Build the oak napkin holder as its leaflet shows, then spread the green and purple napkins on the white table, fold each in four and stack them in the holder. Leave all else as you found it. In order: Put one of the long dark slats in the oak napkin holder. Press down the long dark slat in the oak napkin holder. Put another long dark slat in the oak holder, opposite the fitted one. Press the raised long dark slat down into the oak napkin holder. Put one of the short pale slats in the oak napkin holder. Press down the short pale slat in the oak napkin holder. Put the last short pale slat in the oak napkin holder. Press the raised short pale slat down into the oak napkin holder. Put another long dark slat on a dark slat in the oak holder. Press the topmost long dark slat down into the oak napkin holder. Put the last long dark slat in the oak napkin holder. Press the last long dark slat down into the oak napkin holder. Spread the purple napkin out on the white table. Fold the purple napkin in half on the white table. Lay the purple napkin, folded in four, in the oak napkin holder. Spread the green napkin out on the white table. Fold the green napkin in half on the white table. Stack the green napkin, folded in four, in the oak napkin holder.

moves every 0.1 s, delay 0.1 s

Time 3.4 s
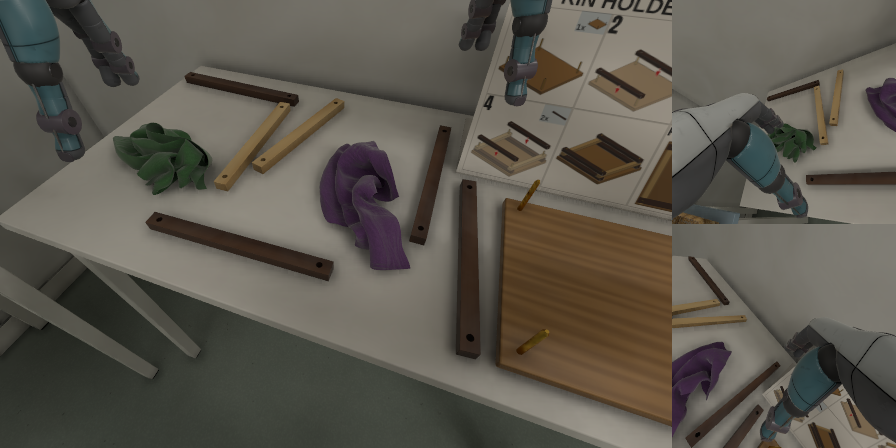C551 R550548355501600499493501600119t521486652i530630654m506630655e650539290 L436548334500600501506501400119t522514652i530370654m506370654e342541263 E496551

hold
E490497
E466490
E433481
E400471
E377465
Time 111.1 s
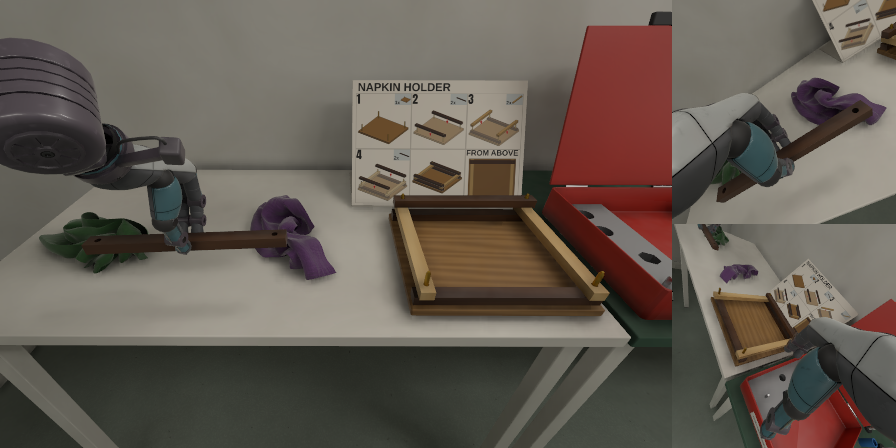C535 R639552336500600500436500577119t521488652i530628654m506628655e674538216 L446575351500600500502500400018t522460652i529422654m505422654e344520267 E500535

L554498499t502473490e533483544
L553499498t502474491i500519493m501510496e536485543
L552499498t502475491i499518493e538487541
L553499498t502476492i499517494e540486539
L553499498m500510496e543486537
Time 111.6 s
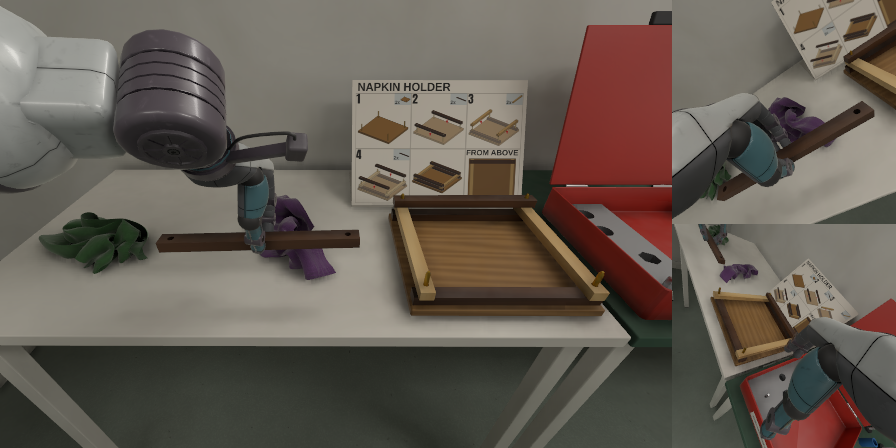C535 R639552336500600500436500577119t521488652i530628654m506628655e674538216 L475574350500600500502500400018t522461652i530423654m506422654e362512290 E500535

L553499498e545488535
L553499498e547490533
L553499498e547490530
L553498498501501499500t502474491i499517494e550492527
L553498498e551495525
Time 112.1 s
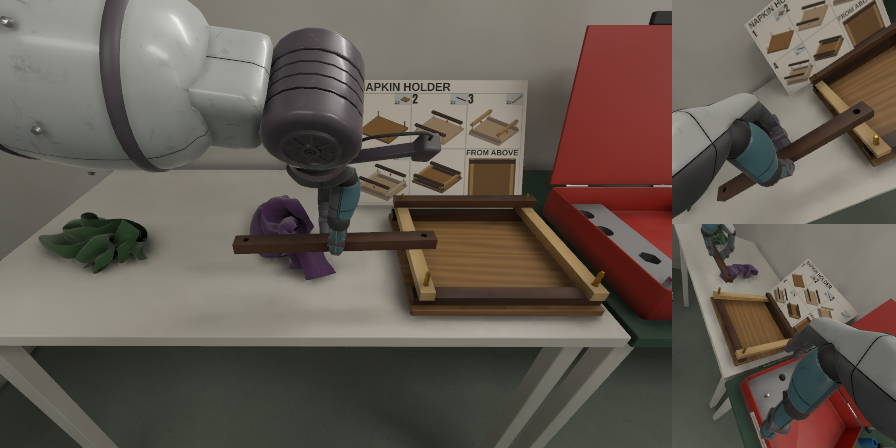C535 R639552336500600500436500577119t521488652i530628654m506628655e674538215 L504574349500600500502500400018t522461652i530423654m506423654e388505309 E500535

L552499498e551495522
L552499498e553494519
L553499498e553497517
L553498498e553497514
L553499498e552499512
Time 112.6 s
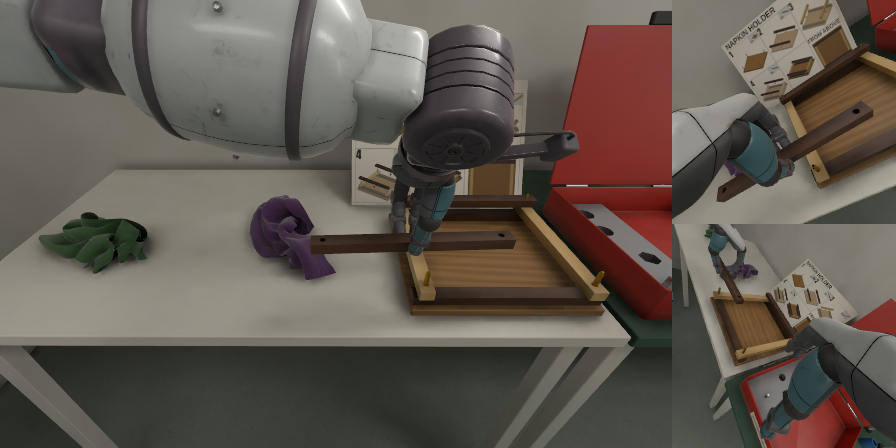C535 R639552336500600500436500577119t521488652i530628654m506628655e674538216 L533573348500600500501500400018t521461652i529423654m505423654e416502320 E500535

L553498498e554499509
L552499498e553499506
L551499498e551501504
L549499498e548502502
L538503498e537504501
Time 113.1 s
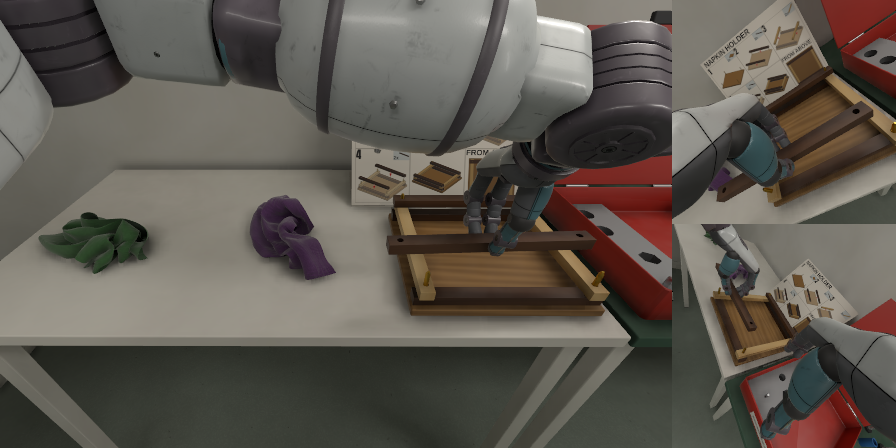C535 R639552336500600500436500577119t521488652i530628654m506628655e673538216 L561573347500600500501500400018t521461652i529423654m505423654e445502325 E500535

L525506499e526504500
L511505500
hold
hold
hold
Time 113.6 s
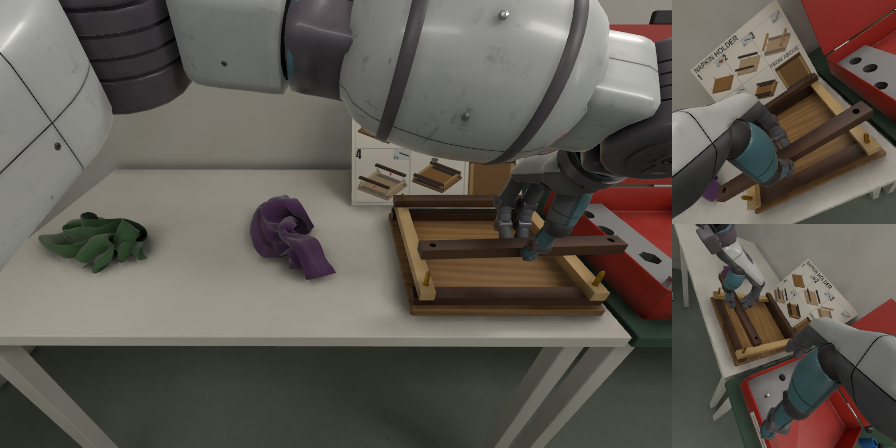C535 R639552336500600500436500577119t521488652i530628654m506628655e674538215 L571574346500600500501500400018t521461652i529423654m505423654e457503325 E500535

L500508494500502500500
L500516489500504500500
L500518491500504500500
L500514496
L500513499
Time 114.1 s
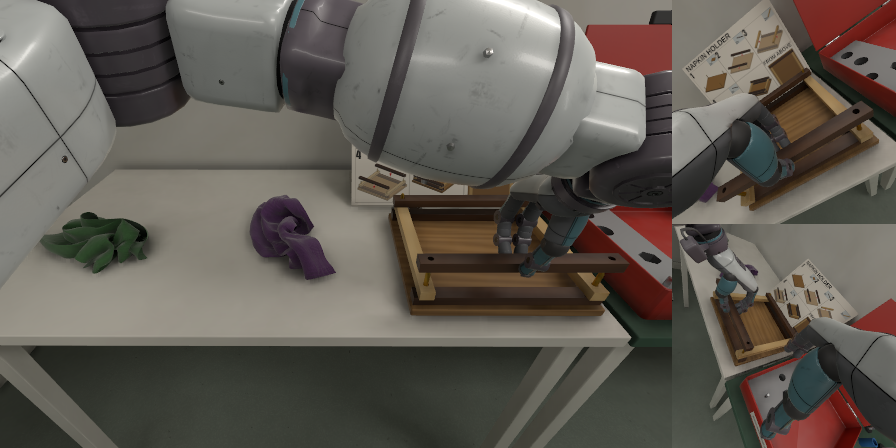C535 R639552336500600500436500577119t521488652i530628654m506628655e674538215 L571580343500600500497500400018t521461652i529423654m505423654e456506326 E500535

L500512500e502504501
L500513500e502504501
L500513499e502504501
L499508500e502505501
Le501501500
